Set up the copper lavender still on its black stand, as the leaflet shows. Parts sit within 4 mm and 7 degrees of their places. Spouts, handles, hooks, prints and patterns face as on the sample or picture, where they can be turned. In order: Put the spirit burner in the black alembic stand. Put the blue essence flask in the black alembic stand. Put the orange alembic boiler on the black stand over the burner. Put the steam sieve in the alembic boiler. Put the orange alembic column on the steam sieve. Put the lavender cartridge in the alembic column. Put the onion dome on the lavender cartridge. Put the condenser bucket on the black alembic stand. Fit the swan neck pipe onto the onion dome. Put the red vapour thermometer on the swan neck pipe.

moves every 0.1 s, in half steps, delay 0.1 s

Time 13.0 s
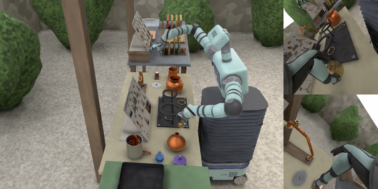C535 R521729721500600500404500527081t513490603i518589604m503590605e604690760 L559783571499600500545500411043t513488604i518433605m503433605e614703506

L486430532500492500500
L485440539501492501500
L480452546501494501500e463494513
L477462555501494499500e447494520
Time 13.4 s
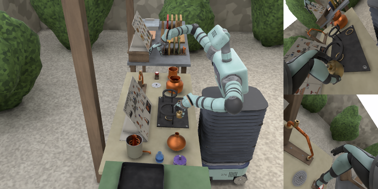C535 R521729721500600500404500527081t513490603i518589604m503590605e604690760 L556769579499600500550500414043t513488604i518433605m503433605e613699507

L474474560500492500500
L474486563501492501500
L474494560501492501500
L477506557501494501500
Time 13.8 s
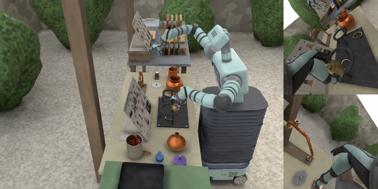C535 R521729721500600500404500527081t513490603i518589604m503590605e604690760 L549764592499600500555500417043t513488604i518433605m503433605e601699512

L480520552501494501500
L482534545501494501500
L485548536500494500500
L488558528500494500500
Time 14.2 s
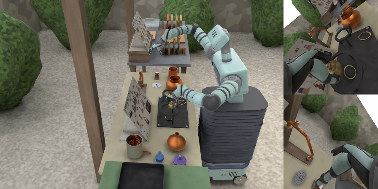C535 R521729721500600500404500527081t513490603i518589604m503590605e604690760 L544770604499600500559501419043t513488604i518433605m503433605e588704519

L494568520501494501500
L497576514501494501500
L498570507500494500500
L503560503500496500500
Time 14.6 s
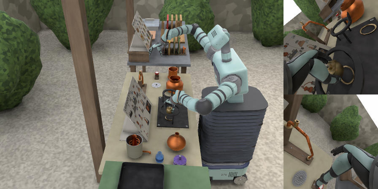C535 R521729721500600500404500527081t513490603i518589604m503590605e604690760 L542786608499600500562501422043t513488604i518433605m503433605e581715524

L503542500t502481497i499512499m501507499
L503524497
L504508499
L503500500
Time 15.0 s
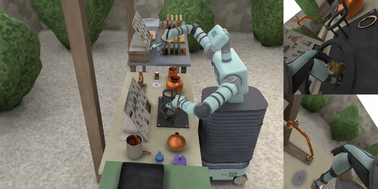C535 R521729721500600500404500527081t513490603i518589604m503590605e604690760 L542795608499600500563501423043t513488604i518433606m504433605e580722525

hold
hold
L503504497496498501500
L503512497491498503500
L501512499494500503500
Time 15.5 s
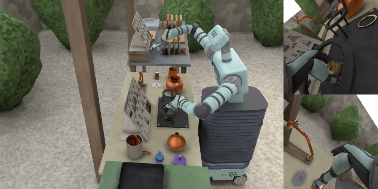C535 R521729721500600500404500527081t513490603i518589604m503590605e604690760 L542796608499600499564500423043t514488604i518433606m504433605e580723526

L501510499
L501508499499500501500
L503506500
L501504499
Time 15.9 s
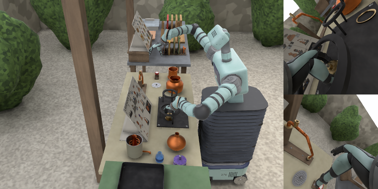C535 R521729721500600500404500527081t513490603i518589604m503590605e604690760 L542799608498600496564499423043t514488605i518433606m504434605e579726526

hold
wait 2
Lt500490499i499506499m500503499
L501498499t501500500i500501500m500501500
L501496499t500501500i500499500m500499500
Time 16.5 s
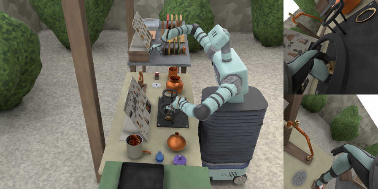C535 R521729721500600500404500527081t513490603i518589604m503590605e604690760 L542799608498600496564499423043t514489605i518433605m504434605e579726527

L501492499t500501500i500498500m500498500
L503478500t500501500i500498500m500497500
L503462500t500502500i500497500m500497500
L503442500t499508500i500492500m500492500
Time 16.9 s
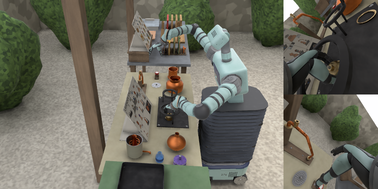C535 R521729721500600500404500527081t513490603i518589604m503590605e604690760 L542796608498600496564498423048t515491605i518430605m504431605e579725526

L503428500t499512500i500487500m500487500e499444499
L503430500t499512500m500488500e500446500
L500438497t499507500
L498450486500496500500
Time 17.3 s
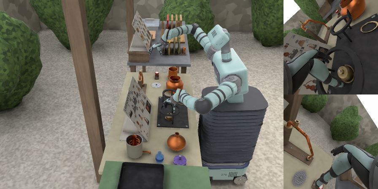C535 R521729721500600500404500527081t513490603i518589604m503590605e604690760 L542782608497600496564499423073t513503605i518418606m504419605e580714525

L495462474500490500500
L490468454500486500500
L486474436501482499500
L484480419501476499500
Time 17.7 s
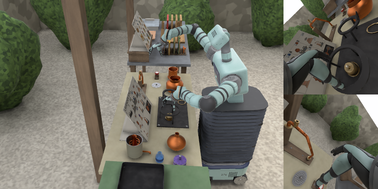C535 R521729721500600500404500527081t513490603i518589604m503590605e604690760 L540774600498600496570499429075t513505605i518417606m504417605e584708521

L481486408500470500500
L480490409500466500500
L480492412501466501500
L481494416501466501500
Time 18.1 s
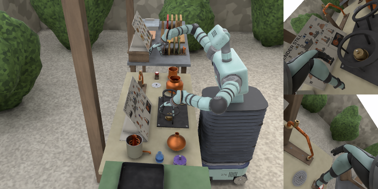C535 R521729721500600500404500527081t513490603i518589604m503590605e604690760 L536772581499600497585499447075t513505605i518417606m504417605e596704513

L482496420500464500500
L482498423500466500500
L483498425500466500500
L483498425500466500500
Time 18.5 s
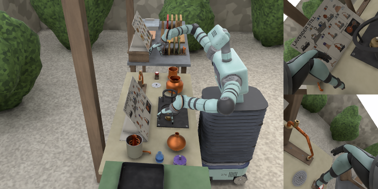C535 R521729721500600500404500527081t513490603i518589604m503590605e604690760 L531772562500600498596500471075t513505605i518417606m504417605e605702510

L482500423499466501500
L482502423499466501500
L484500422501466501500
L484502422501466501500
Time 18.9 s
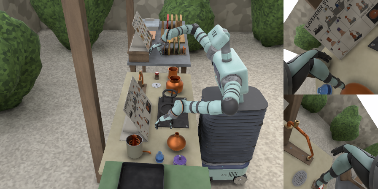C535 R521729721500600500404500527081t513490603i518589604m503590605e604690760 L527772545500600498600500498075t513505605i518417606m504417605e609702508

L482506418500466500500e494500503
L480508412500466500500
L480510409499468501500
L482516418499472501500
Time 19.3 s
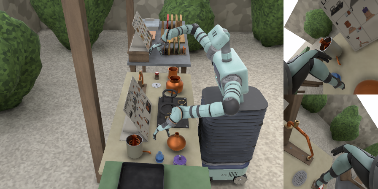C535 R521729721500600500404500527081t513490603i518589604m503590605e604690760 L522775526500600500597500524075t513505605i518417606m504417605e610702508

L485522429500476500500
L489526445500482500500
L492526460499488501500
L495524480499494501500
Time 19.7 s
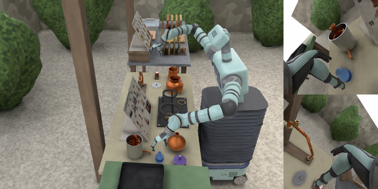C535 R521729721500600500404500527081t513490603i518589604m503590605e604690760 L519780511501600500592499540075t513505605i518417606m504417605e608704508

L500520494
L503508500
hold
L503498503500498500500
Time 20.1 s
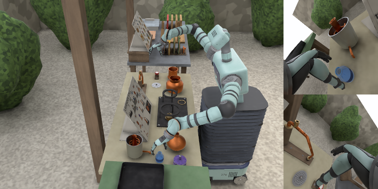C535 R521729721500600500404500527081t513490603i518589604m503590605e604690760 L518784509500600500591500541075t513505605i518417606m504417605e606707508

L501498501
hold
L503498500t500498500i500502500m500503500
L504510502t500496500i500504500m500505500
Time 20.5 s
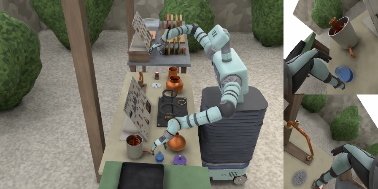C535 R521729721500600500404500527081t513490603i518589604m503590605e604690760 L518784509500600500591500542075t513504605i518417606m504417605e606707508

L503524503i500504500
L503538503t500497500i500504500m500505500
L503548503t500497500i500504500m500505500
L503544503501498501500t500497500i500504500m500505500
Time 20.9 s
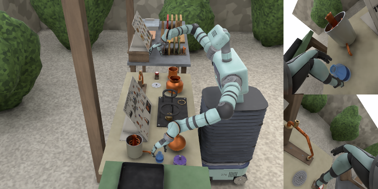C535 R521729721500600500404500527081t513490603i518589604m503590605e604690760 L519792510501600500591500542065t513500605i518422606m504423605e604709509

L503534500i500504500m500505500e480516508
L503524500t500498500i500504500m500505500
L501514501t500497500i500504500m500505500
Li500504500m500505500
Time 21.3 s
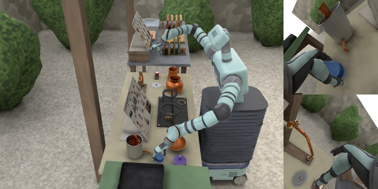C535 R521729721500600500404500527081t513490603i518589604m503590605e604690760 L519799510500600500591500542056t513497605i518427606m504429605e601713510

Li500504500m500505500
Lt500497500i500504500m500505500
Li500504500m500505500
Li500505500m500505500
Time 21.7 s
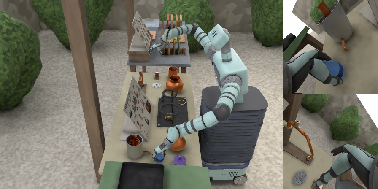C535 R521729721500600500404500527081t513490603i518589604m503590605e604690760 L519800510500600500590500543048t513494605i518432606m504435605e601714510

Lt500502500i500505500m500501500
Li500506500
Li500501500m500501500
Lt500492500i500503499m500503499
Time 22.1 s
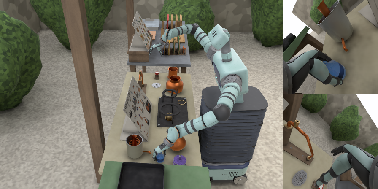C535 R521729721500600500404500527081t513490603i518589604m503590605e604690760 L519800510500600500590500543047t513496605i518437606m504437606e601714510

Lt501485499i500506498m500505498
Lt501481498i500509498m500506498
hold
Li499511498m500507498
hold
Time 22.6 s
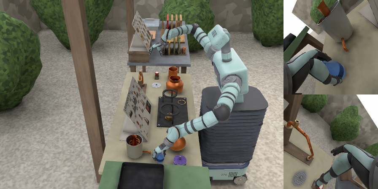C535 R521729721500600500404500527081t513490603i518589604m503590605e604690760 L519800510500600500590500543043t513493605i518437605m504438605e601714510

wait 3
L501496501
hold
hold
L503486503
